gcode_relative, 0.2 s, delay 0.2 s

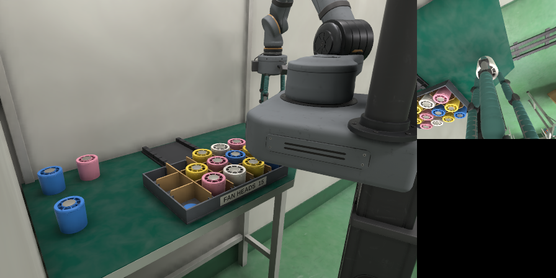R 282 -358 112, 0 0 -100, -3 -100 0, 56. Base. Camera -38 618 389, 48 -80 -36, -86 -51 -1

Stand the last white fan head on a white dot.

G91 G1 X5.5 Y44.3 Z6.4 A0.0 B0.0 C0.0 S50.1
